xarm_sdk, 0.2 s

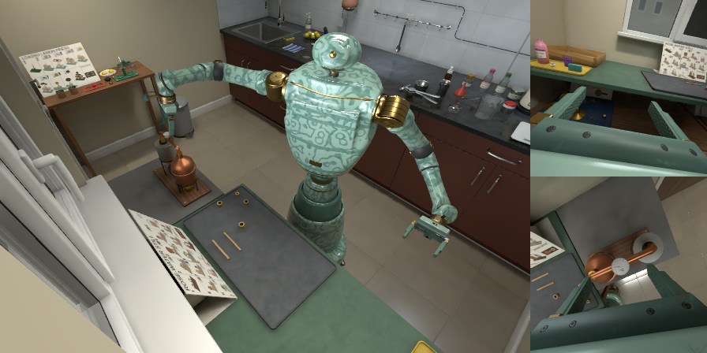R 379 -627 345, 19 -12 -97, -53 -85 0, 96. L 290 497 86, 95 -31 -7, -31 -95 -5, 110. Base. Camera 1117 286 1058, -63 -36 -69, -48 88 -2
right.set_servo_cartesian([379.4, -627.1, 345.1, -179.8, -13.0, -32.1])
right.set_gripper_position(740)
left.set_servo_cartesian([289.9, 497.3, 85.8, -145.9, -85.0, -52.3])
left.set_gripper_position(850)
base.move(0.0, 0.0, 0.0)

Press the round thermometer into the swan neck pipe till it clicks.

right.set_servo_cartesian([351.8, -594.1, 363.7, -179.6, -12.9, -32.2])
right.set_gripper_position(782)
left.set_servo_cartesian([289.5, 497.6, 85.6, -145.9, -85.0, -52.3])
base.move(0.1, 0.0, 0.0)
